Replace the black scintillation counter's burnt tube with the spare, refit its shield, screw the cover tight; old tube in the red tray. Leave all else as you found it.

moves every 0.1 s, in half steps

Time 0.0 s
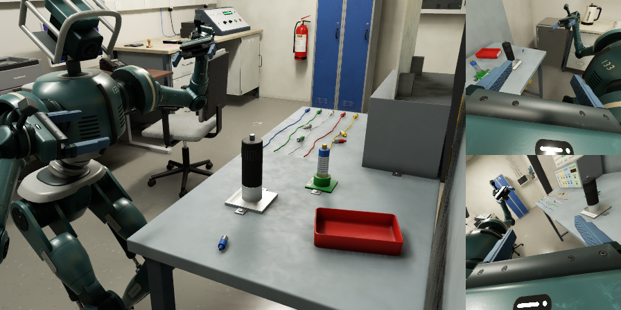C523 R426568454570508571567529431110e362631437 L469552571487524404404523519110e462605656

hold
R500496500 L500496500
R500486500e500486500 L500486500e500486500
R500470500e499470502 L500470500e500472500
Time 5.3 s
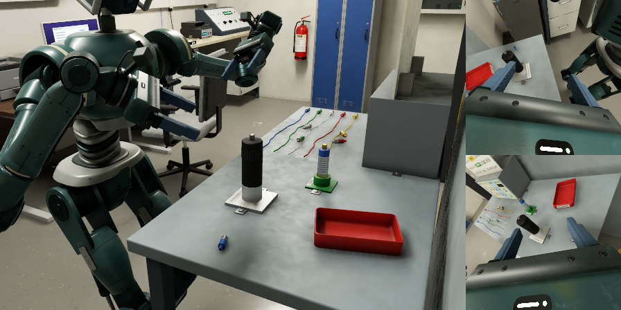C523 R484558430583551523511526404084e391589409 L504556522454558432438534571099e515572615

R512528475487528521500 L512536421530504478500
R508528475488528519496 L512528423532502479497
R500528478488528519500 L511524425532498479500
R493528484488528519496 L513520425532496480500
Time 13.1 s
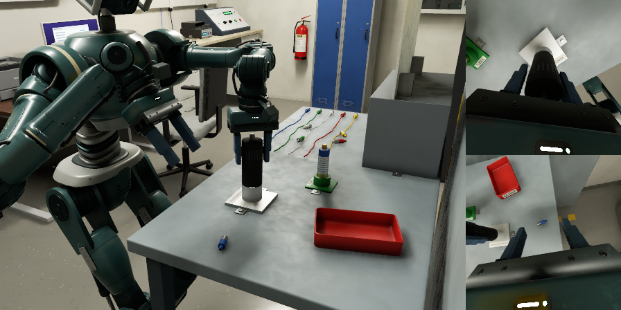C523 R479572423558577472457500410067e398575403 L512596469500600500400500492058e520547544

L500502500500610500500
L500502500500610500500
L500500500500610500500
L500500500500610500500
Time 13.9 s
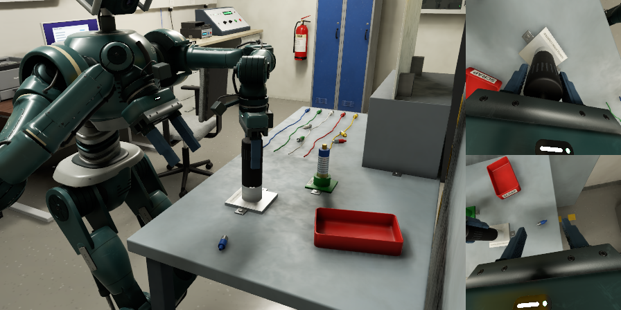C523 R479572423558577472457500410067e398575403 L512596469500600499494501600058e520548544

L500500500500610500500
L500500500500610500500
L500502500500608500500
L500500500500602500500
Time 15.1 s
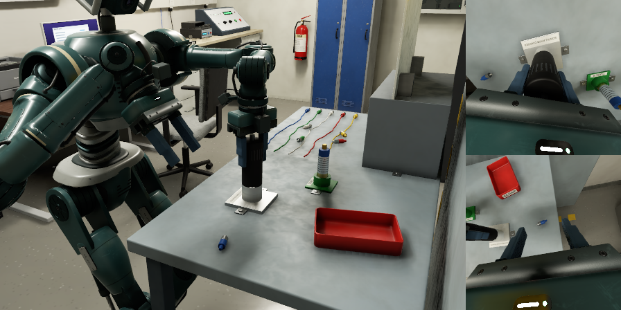C523 R479572423558577472457500410067e398575403 L512596469500600499580500560050e520548544

L502500501500456500500
L502500501500416500500
L502500501502394501500
L500500500502390501500
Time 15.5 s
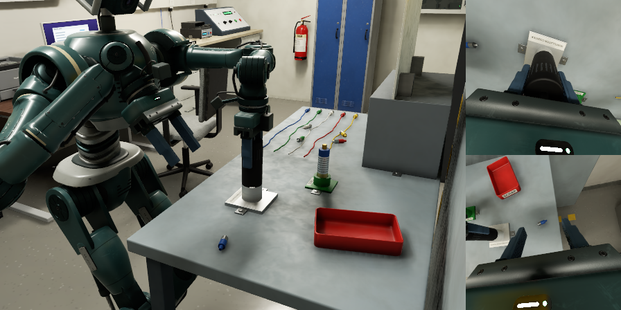C523 R479572423558577472457500410067e398575403 L512596469500600499533501595050e520548544

L500500500502390501500
L500500500502390501500
L500500500502390501500
L500500500502390501500
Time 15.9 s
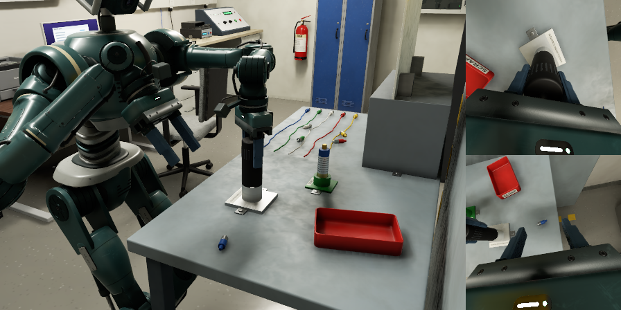C523 R479572423558577472457500410067e398575403 L512596469500600499455501589050e520547544

L500500500502390501500
L500500500502392501500
L500500500502390501500
L501500498502390501500
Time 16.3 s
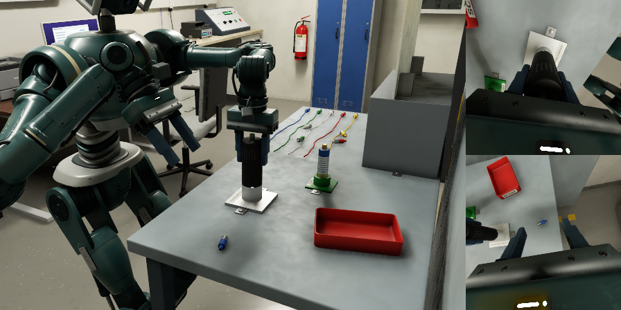C523 R479572423558577472457500410067e398575403 L512596469500600499405500530050e520547544

L501500498502390501500
L501500498502392501500
L503500499502390501500
L503500499502390501500
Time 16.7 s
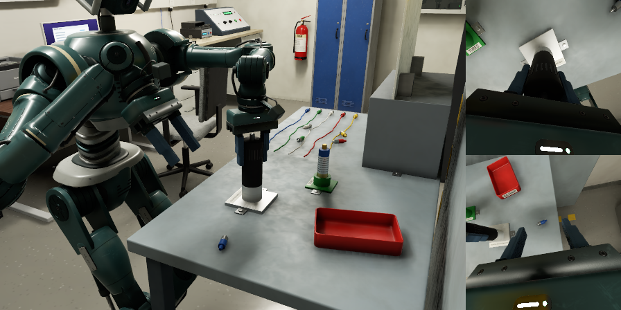C523 R479572423558577472457500410067e398575403 L512596469500600499412500453050e520547544

L503500499502390501500
L503500499502390501500
L503500499500390500500
L503500499500390500500
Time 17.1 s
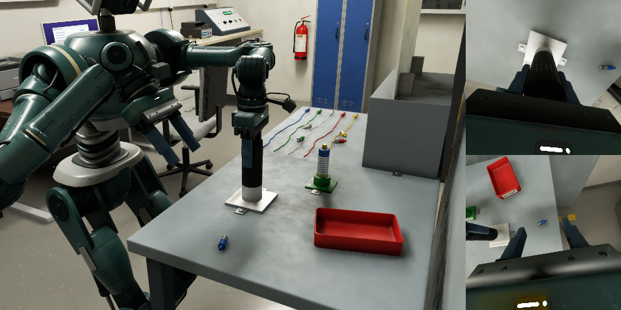C523 R479572423558577472457500410067e398575403 L512596469500600500472500404050e520546544

L503498499500390500500
L503496499500390500500
L504496500500390500500
L504494501500390500500
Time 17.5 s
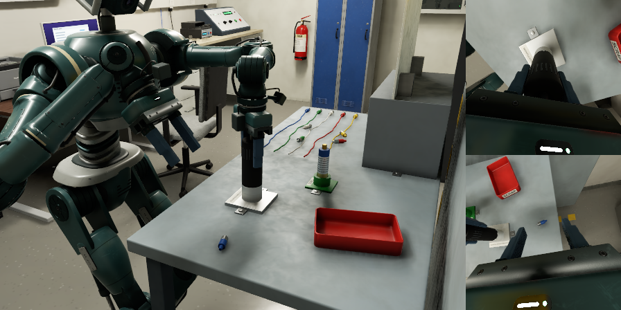C523 R479572423558577472457500410067e398575403 L512596469500600500549500413050e520545544

L504492501500392500500
L504492501500398500500
L502490501500434500500
L502490501500474500500
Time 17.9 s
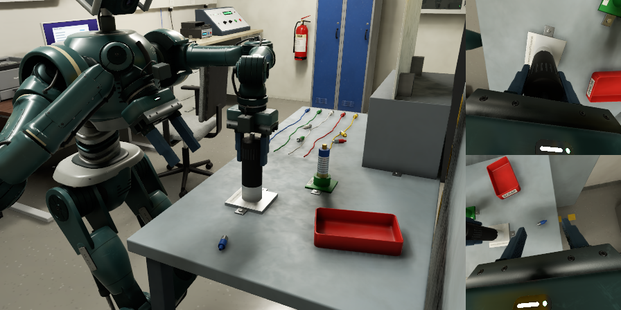C523 R479572423558577472457500410067e398575403 L512596469500600500589500455050e520545544

hold
hold
L502492501500500500510
L502492501500500500507
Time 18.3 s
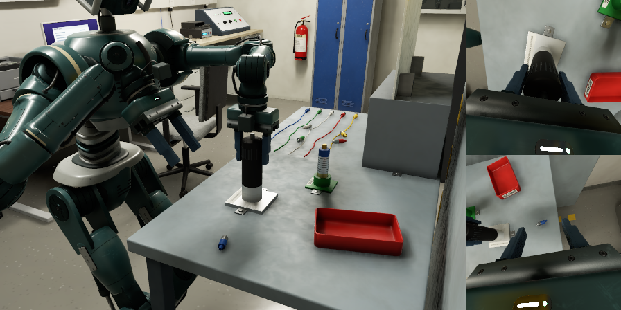C523 R479572423558577472457500410067e398575403 L513595469500600499590499456059e520545544

hold
L500500500
L500500500502508501500
L500500500500544500500
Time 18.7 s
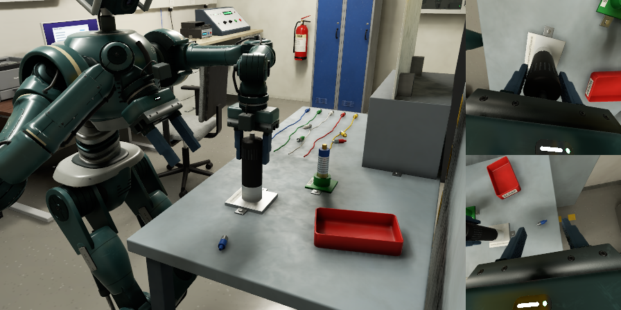C523 R479572423558577472457500410067e398575403 L513595469500600500587500451057e519544544

L500500500500584500500
L499502502500606500500
L500502500500608500500
L500500500500608500500
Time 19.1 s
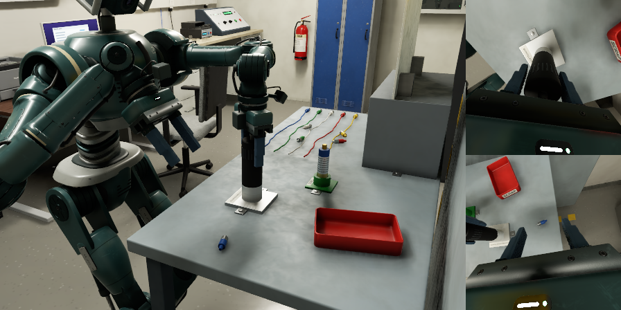C523 R479572423558577472457500410067e398575403 L513595469500600500530500405057e520545544

L500500500500610500500
L500500500500610500500
L500502500500610500500
L500500500499610502500
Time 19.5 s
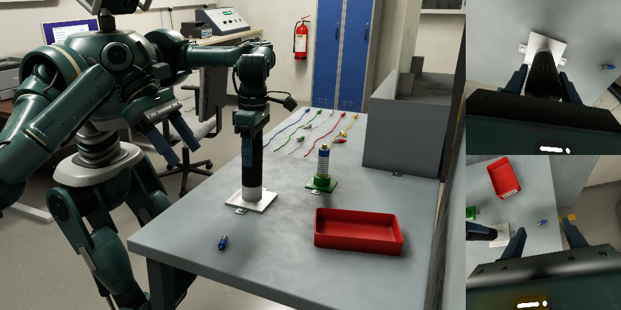C523 R479572423558577472457500410067e398575403 L513595469500600500452500412057e520546544

L500500500499610502500
L500500500500608500500
L500502500500608500500
L500500500500610500500
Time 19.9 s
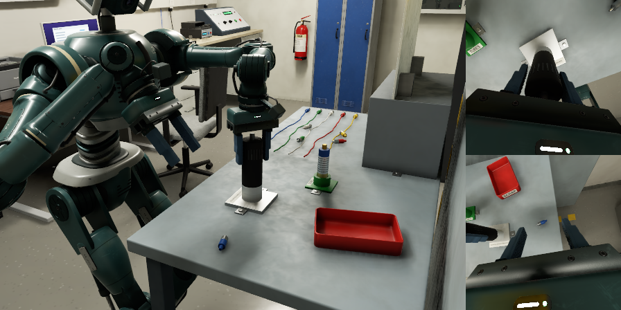C523 R479572423558577472457500410067e398575403 L513595469500600500404500472057e520546543

L500500500500610500500
L500500500500608500500
L500502500499608502500
L500502500499610502500
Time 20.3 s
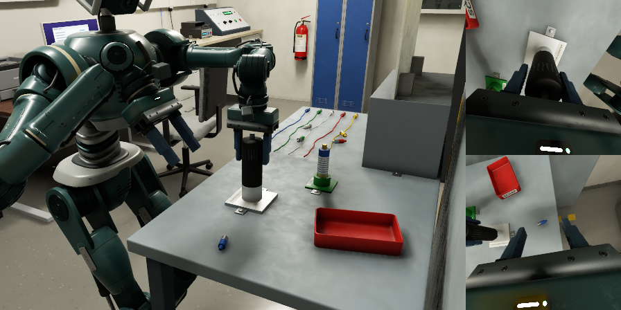C523 R479572423558577472457500410067e398575403 L513595469500600500413500549057e520547543

L500500500500610500500
L500500500500608500500
L500500500500610500500
L500502500499610502500
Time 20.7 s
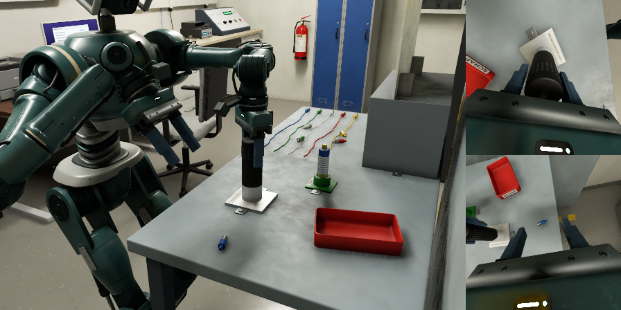C523 R479572423558577472457500410067e398575403 L513596469500600500475500597057e520547543

L500502500499610502500
L500500500500608500500
L500500500500608500500
L500500500500610500500
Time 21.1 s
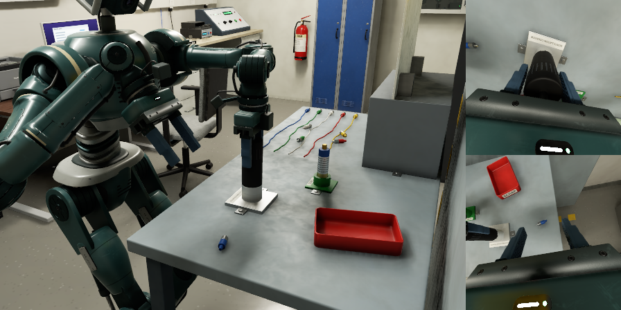C523 R479572423558577472457500410067e398575403 L513596469500600500551500586057e520547543

L500502500500602500500
L500500500500566500500
hold
L500500500500504500500
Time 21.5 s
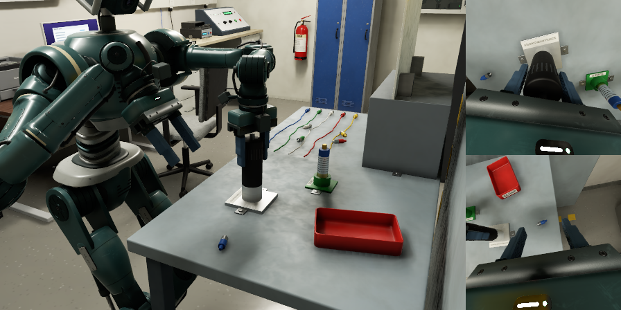C523 R479572423558577472457500410067e398575403 L513596469500600500580500560057e520548543

L500500500500500500479
hold
hold
hold
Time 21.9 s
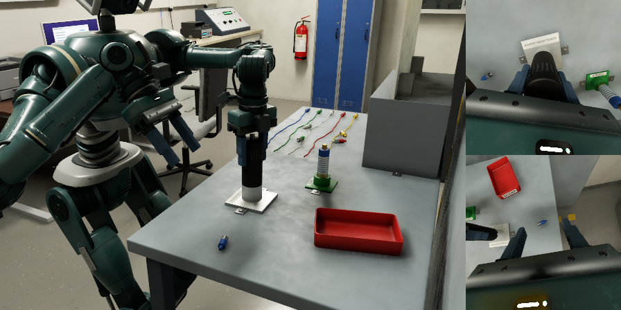C523 R479572423558577472457500410067e398575403 L512596469500600500581500559050e520548543

L502500501500492500500
L502500501500456500500
L502500501500414500500
L502500501500394500500
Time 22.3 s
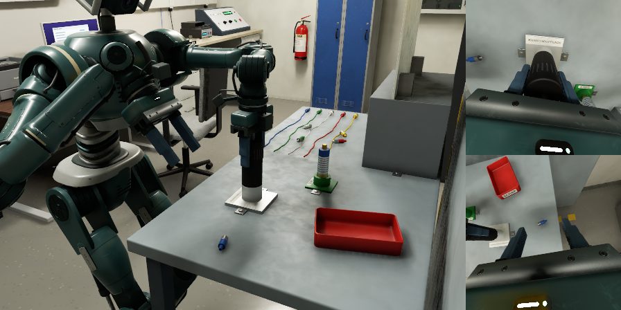C523 R479572423558577472457500410067e398575403 L512596469500600500550500587050e520548543

L502500501500392500500
L502500501500390500500
L502500501500390500500
L502500501500390500500
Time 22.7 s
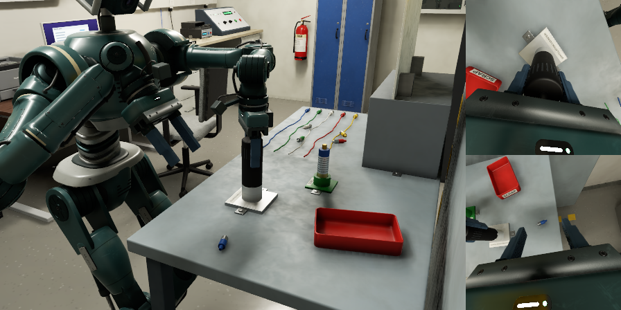C523 R479572423558577472457500410067e398575403 L512596469500600499473500596050e520547544

L502500501500390500500
L502500501502390501500
L502500501502390501500
L502500501502390501500
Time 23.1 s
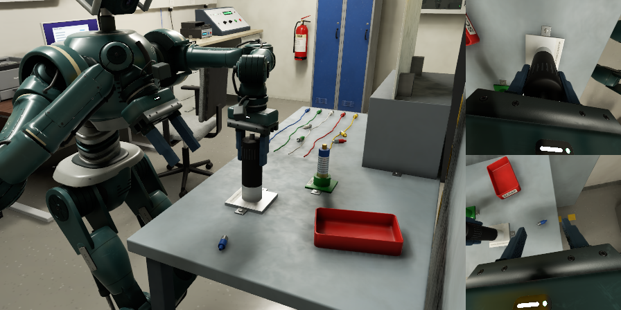C523 R479572423558577472457500410067e398575403 L512596469500600499412500548050e520547544

L502500501502390501500
L502500501502390501500
L502500501502390501500
L502500501502390501500
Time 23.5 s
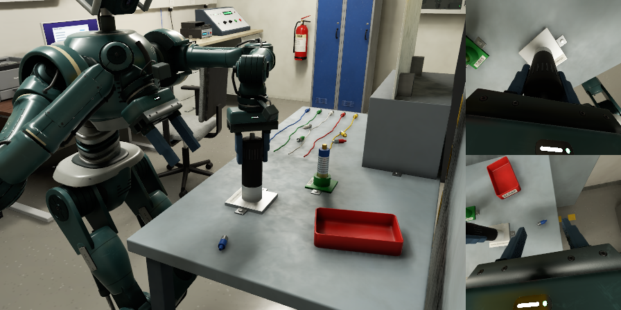C523 R479572423558577472457500410067e398575403 L512596469500600499404500471050e520547544

L502500501502390501500
L502500501502392501500
L502500501502390501500
L502500501502390501500
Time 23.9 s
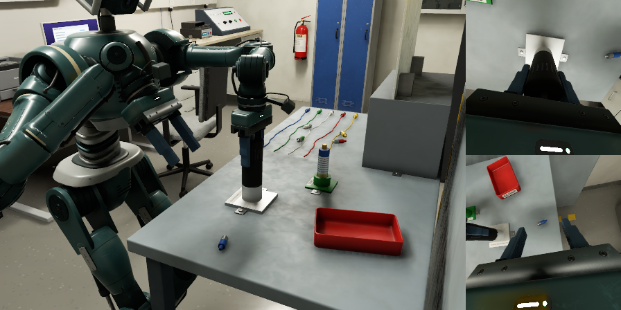C523 R479572423558577472457500410067e398575403 L512596469500600499454500411050e520546544

L502500501502390501500
L502498501502390501500
L502496501502390501500
L502496501502390501500
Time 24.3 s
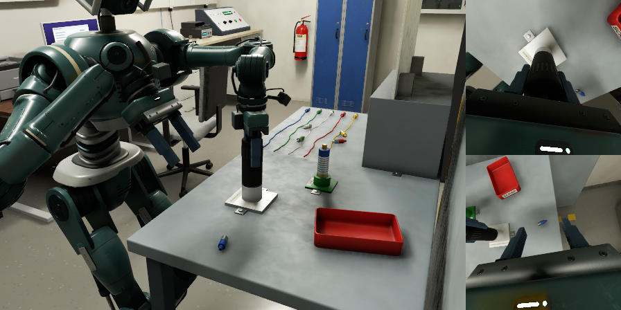C523 R479572423558577472457500410067e398575403 L512596469500600500532499405050e520545544

L502494501502390501500
L502492501500392500500
L502492501500398500500
L502490501500434500500
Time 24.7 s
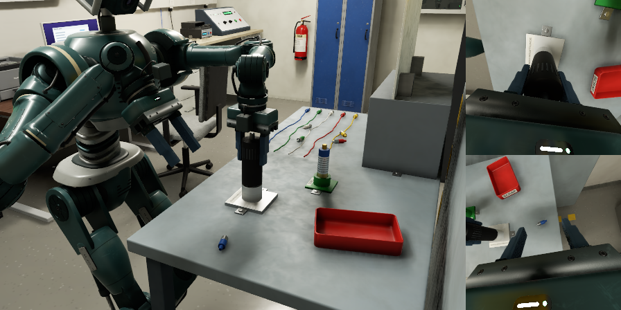C523 R479572423558577472457500410067e398575403 L512595469500600500587500451050e519545544

L502490501500474500500
hold
hold
L502490501500500500510
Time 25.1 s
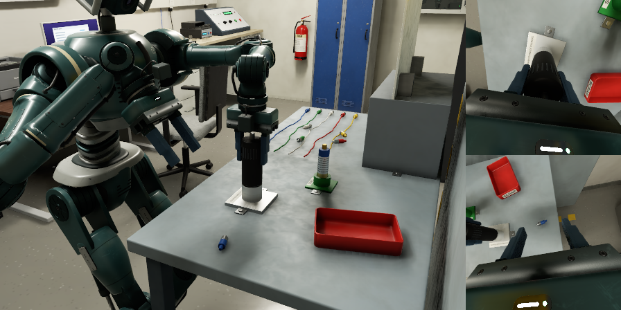C523 R479572423558577472457500410067e398575403 L512595469500600500590500456050e519544544

L502490501500500500507
hold
hold
L498502499500508500500
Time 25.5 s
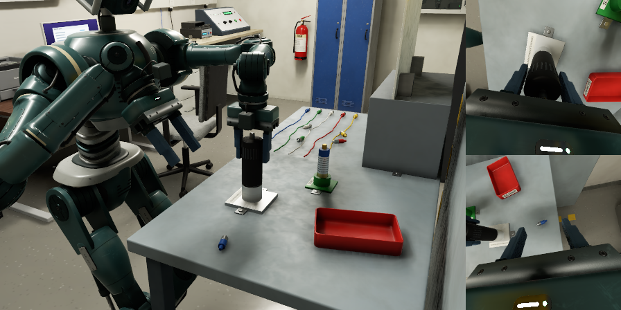C523 R479572423558577472457500410067e398575403 L513594469500600500590500456057e519544544

L500502500499546502500
L500502500499586502500
L500500500500604500500
L500500500500608500500
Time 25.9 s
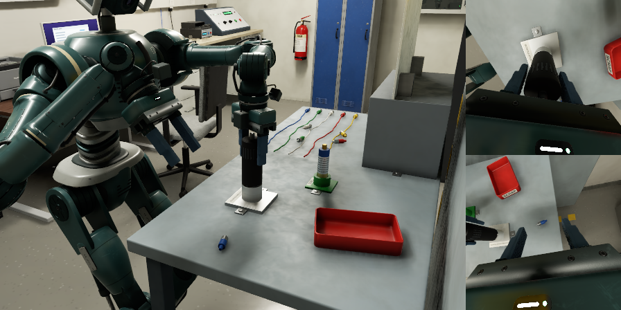C523 R479572423558577472457500410067e398575403 L513594469500600500549500413057e520545544

L500500500500610500500
L500502500500610500500
L498502499500610500500
L498500499500610500500
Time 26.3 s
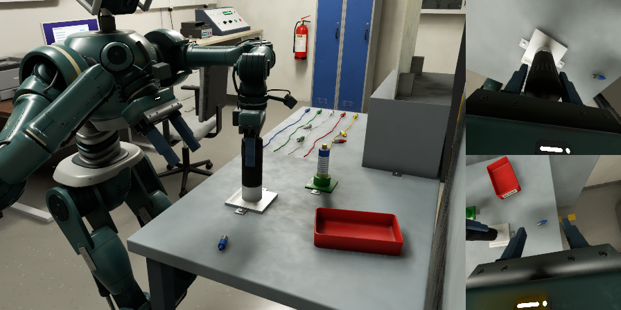C523 R479572423558577472457500410067e398575403 L512595469500600500471500404057e519545544

L500500500500610500500
L502500501500610500500
L500502500500610500500
L500500500499608502500
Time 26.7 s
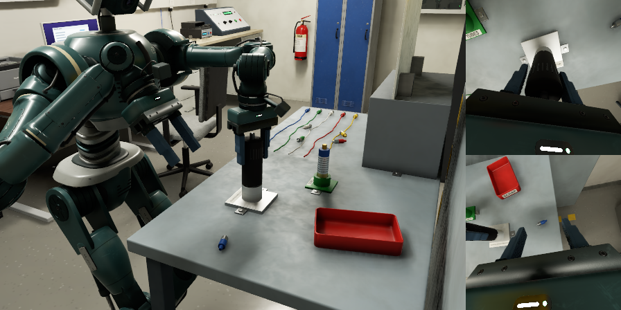C523 R479572423558577472457500410067e398575403 L512595469500600500411500454057e519546543

L500500500499608502500
L502500501500610500500
L500502500500610500500
L498502499500610500500
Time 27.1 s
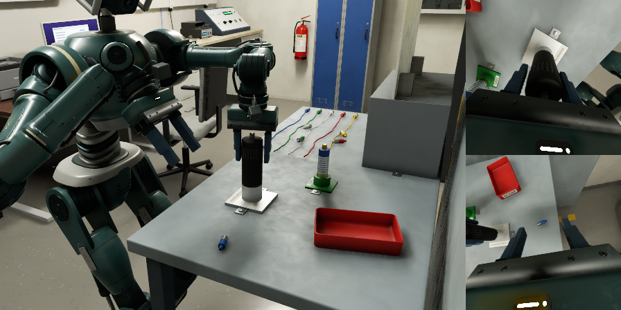C523 R479572423558577472457500410067e398575403 L512595469500600500405500532057e519546543

L500500500499608502500
L500500500499608502500
L502500501500610500500
L500500500500610500500
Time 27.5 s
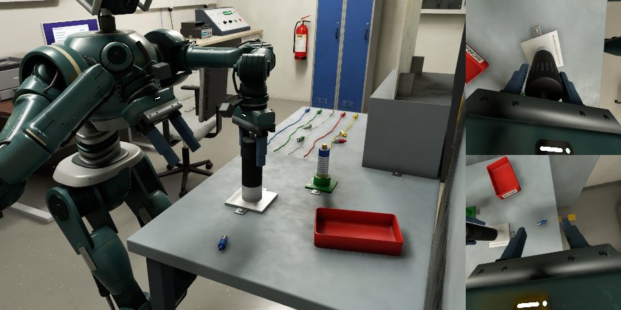C523 R479572423558577472457500410067e398575403 L513595469500600500456500590057e520547543

L500500500500610500500
L500502500499610502500
L500502500499608502500
L500500500500608500500
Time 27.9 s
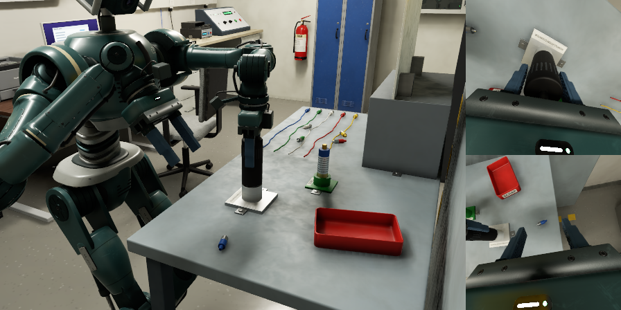C523 R479572423558577472457500410067e398575403 L513595469500600500533500594057e520547543

L500500500500610500500
L500500500500602500500
L500502500500564500500
L500500500500526500500
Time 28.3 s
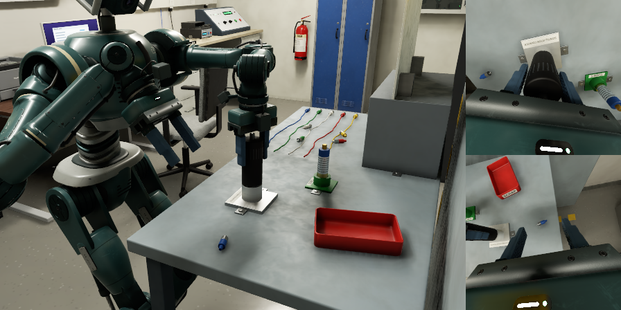C523 R479572423558577472457500410067e398575403 L513595469500600500580500560057e520547543

L500500500
L500500500500500500479
hold
hold
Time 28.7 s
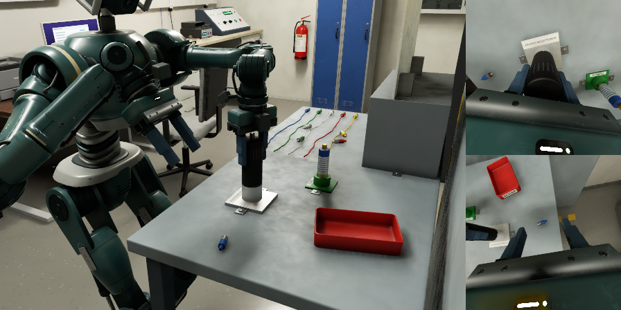C523 R479572423558577472457500410067e398575403 L512595469500600500581500559050e520547543

hold
L502500501500492500500
L502500501500456500500
L502500501500414500500
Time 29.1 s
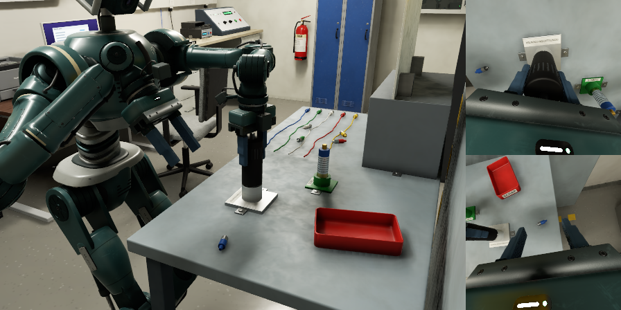C523 R479572423558577472457500410067e398575403 L512595469500600500566500575050e520547543

L502500501500394500500
L502500501500392500500
L502500501500392500500
L500500500500390500500
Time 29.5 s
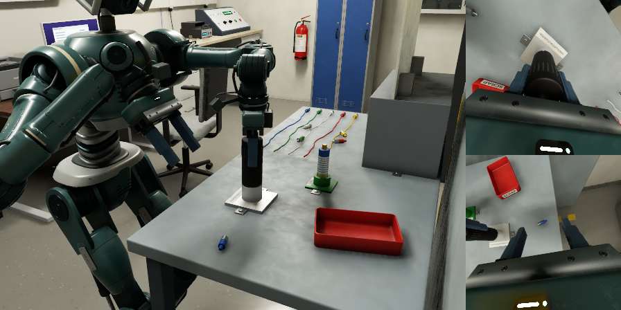C523 R479572423558577472457500410067e398575403 L512595469500600499493500600050e520547544

L500500500500390500500
L500500500502390501500
L500500500502390501500
L500500500502390501500
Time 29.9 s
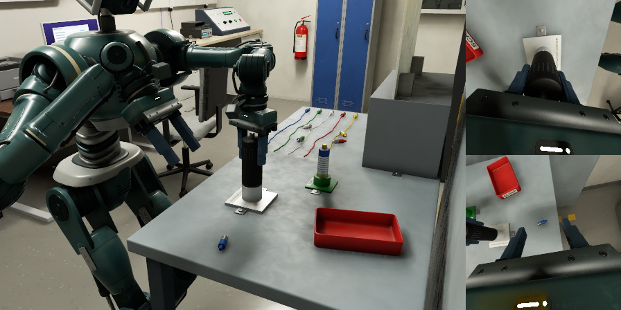C523 R479572423558577472457500410067e398575403 L512595469500600499424500565050e520547544

L502500501502390501500
L502500501502390501500
L502500501502392501500
L503500499502390501500
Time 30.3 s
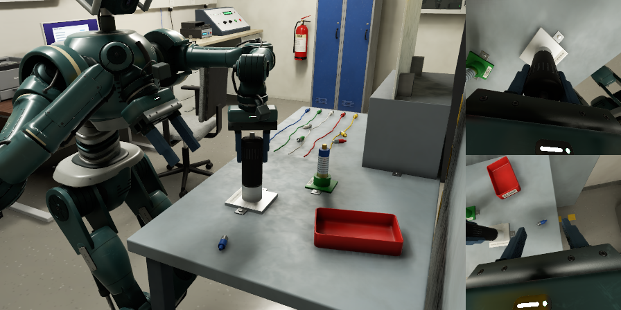C523 R479572423558577472457500410067e398575403 L512595469500600499400500491050e520546544

L503500499502390501500
L503500499502390501500
L503500499502390501500
L503500499502390501500
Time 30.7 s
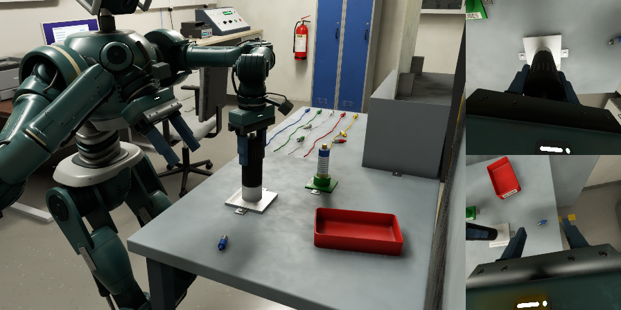C523 R479572423558577472457500410067e398575403 L512595469500600499437500422050e520546544

L503500499502390501500
L503500499502390501500
L502498501502390501500
L502496501502390501500
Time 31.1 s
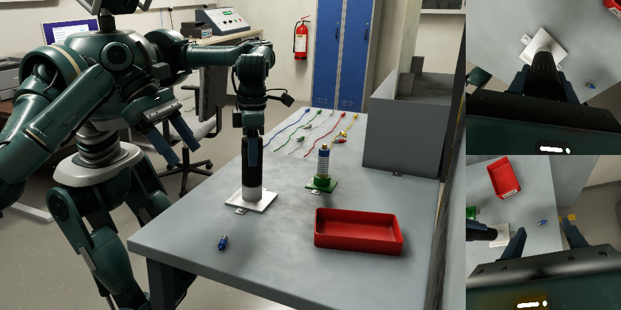C523 R479572423558577472457500410067e398575403 L512595469500600500512499401050e520545544

L502496501502390501500
L502494501502390501500
L502492501500390500500
L502492501500398500500
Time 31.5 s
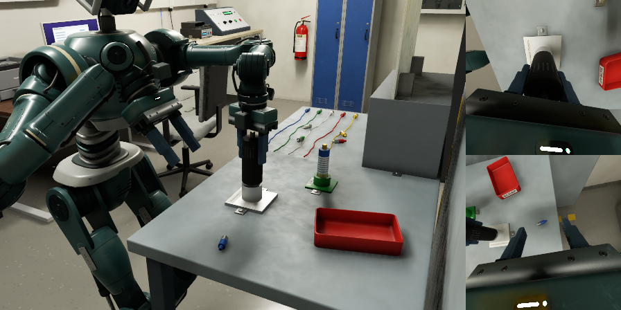C523 R479572423558577472457500410067e398575403 L512594469500600500579500439050e519544544

L502496501500434500500
hold
hold
L500498500
L500496500
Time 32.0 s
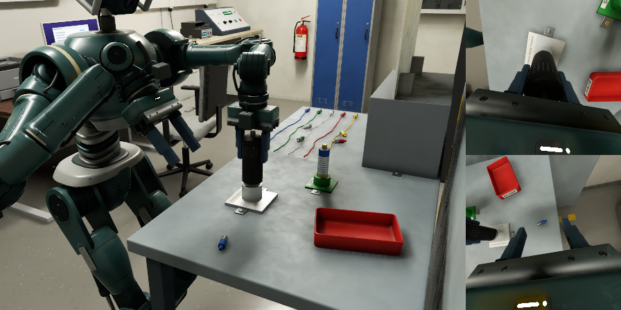C523 R479572423558577472457500410067e398575403 L513594469500600500589500455050e520544544

L500486500
L498474499
L498452499
R501500503 L498430499
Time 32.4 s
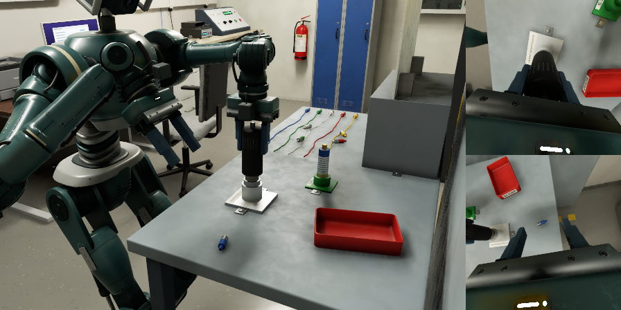C523 R479572423558577472457500410067e398575403 L512587469500600500589500455050e519541544

R504502510500496500500e503496499 L500412500
R513506522500492500500e504494495 L501408503
R524512542501486498500e522496500 L503414519500504496500e490434515
R534516561501480498500e543510506 L508428540500510489500e496424542
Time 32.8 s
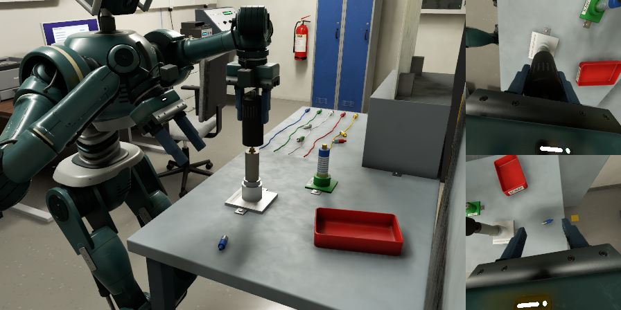C523 R483574429560577477464500407067e400574403 L513568471502600499588498453050e517530544

R542520577500474500500 L516454567497516481500e511442574
R547522586500472500500 L519482587496522479500
R550524589500472500500 L521496597496524477500
R550524591500470500500 L521496597494524476500
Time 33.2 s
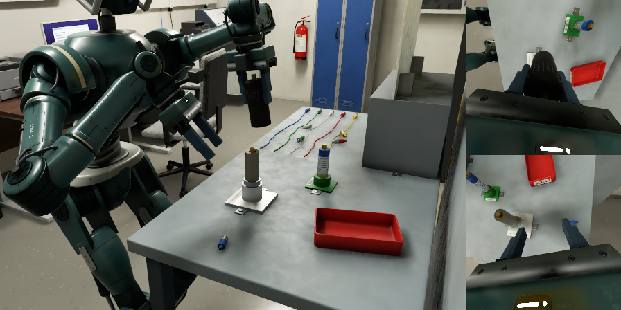C523 R493579447563577489484499401067e414579406 L517564490518598494578482440050e521522563

R549522588503470499500 L520494594495524474500
R547524586503472499500 L518494594497524475500
R549532576500476500500 L518494594497524475500
R551540561500480500497 L520494596494524476500
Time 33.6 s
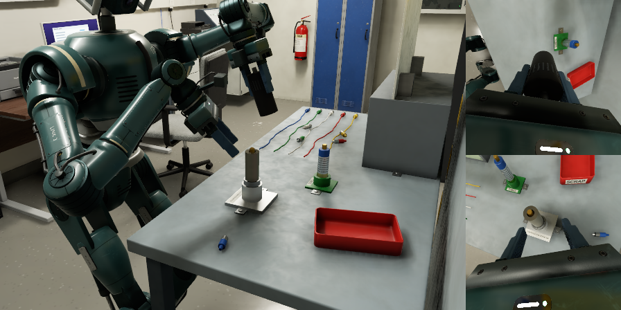C523 R504585464564577501503499400067e427583413 L521563510534593486561466429050e522523586

R551548540500488500497 L520492596494524476500
R549552522501494498500 L518492594497524475500
R546552510 L516494584496522477500
R542548504 L513494574497520480500
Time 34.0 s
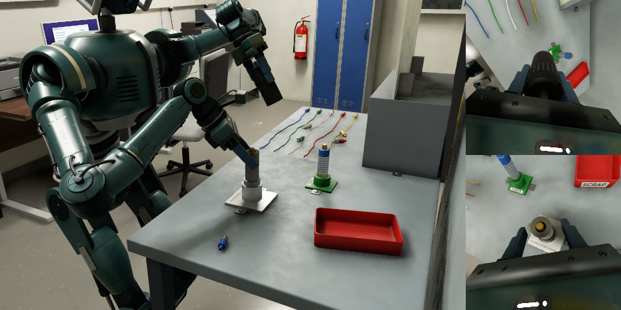C523 R514596469564577504507500400064e431588418 L525562529547585475542454421050e517530611

R532538502 L511496554499514487500
R519526501 L506496533499508491500
R509512499 L501498513500504496500
L500498504
